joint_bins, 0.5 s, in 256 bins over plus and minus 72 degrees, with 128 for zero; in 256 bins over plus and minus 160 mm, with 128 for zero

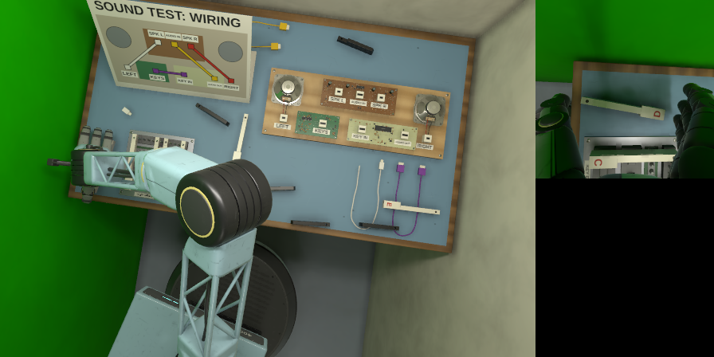R joints -6 55 57 119 -77 25 99, 401 545 49, -5 41 -91, 97 25 6, 152, tips 0 -103 169, 30 102 172, 0 102 171, -30 102 171. Torso joints 541. Base. Camera 500 14 1205, 6 3 -100, 39 -92 -1

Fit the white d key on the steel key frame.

125 129 123 128 123 125 132 255 128 128 128 128 128 128 128 128 128 128 128 128 128 128 128 128
